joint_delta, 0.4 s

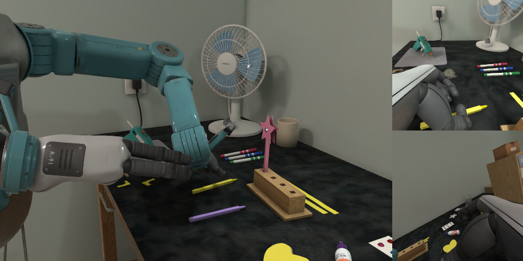R joints 39 19 -41 136 14 -65 90, 471 38 227, 18 89 -42, 98 -12 15, 96, tips 15 -12 123, 21 106 124, 4 106 125. L joints 92 55 -112 108 -124 114 38, 442 456 35, 40 55 -74, 81 -59 1, 10, tips 18 -29 106, 18 -65 108, 6 -43 75. Torso joints 204. Camera 684 -344 402, -33 90 -29, 94 35 0

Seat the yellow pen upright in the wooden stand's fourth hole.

R498501500498500504500500 L509476452476497470519501t500500500i500500500m500500501 T501
